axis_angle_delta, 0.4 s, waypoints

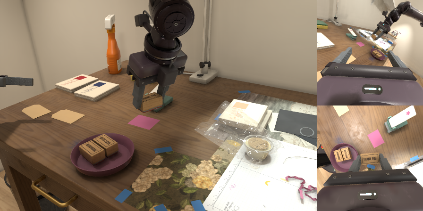R 511 -197 861, 15 37 -92, 94 -34 1, 53. L 380 110 885, 52 -85 -7, -78 -51 36, 110. Camera 93 -513 1107, 73 51 -45, 56 -83 -3

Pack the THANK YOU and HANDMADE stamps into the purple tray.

right position: -10.9 1.2 -1.4; rotation: 0.01 0.05 1.00 7.1; gripper: 4.3
left position: 0.0 0.0 0.0; rotation: 0.31 -0.70 0.64 0.1
